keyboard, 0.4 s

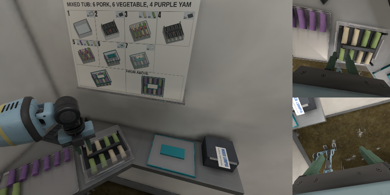R 410 365 62, 0 100 0, 97 0 -24, 110. L -249 482 326, -1 100 2, 90 0 44, 28. Base. Head 14 35. Camera 1388, 0 57 82, 100 0 0

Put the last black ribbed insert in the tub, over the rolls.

L> a68 r1 w64 i4 e14
